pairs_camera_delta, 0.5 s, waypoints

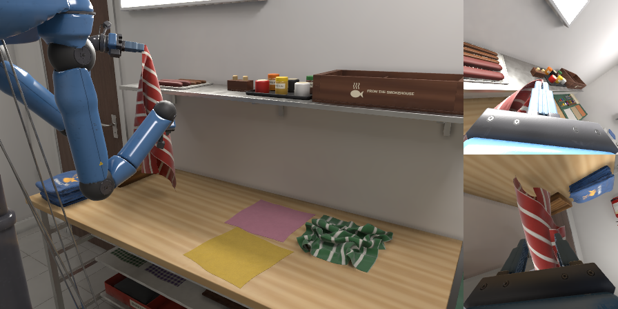R -281 -86 1448, -27 24 93, -95 10 -30, 55. L -358 -419 1481, 95 4 31, 31 -17 -94, 2. Base. Camera 724, -2 -95 -30

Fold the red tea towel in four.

R: position x=+12 y=+2 z=+8 rotation rx=+5.2 ry=-15.6 rz=-2.3 | L: position x=-3 y=+0 z=+1 rotation rx=-1.3 ry=+7.7 rz=+2.5 grip=-2 | base forward=+0 left=+0 turn_left=+0.0
